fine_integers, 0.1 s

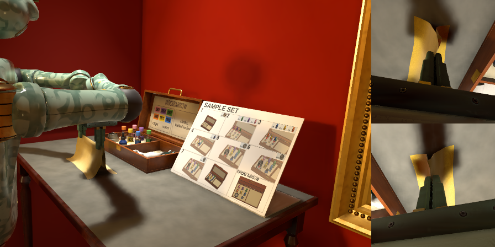R 436 135 905, 0 0 -100, -100 -7 0, 2. L 428 320 906, 1 -1 -100, 100 7 1, 2. Base. Camera 86 -869 1200, 57 80 -19, 82 -57 5
43624,13538,90456,23001,-21395,15,174,42810,32005,90603,21282,22939,24,174,0,0,0

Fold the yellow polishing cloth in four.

45484,11688,92273,23068,-21323,-6,0,44560,30091,92506,21218,23032,-23,73,1,-5,0
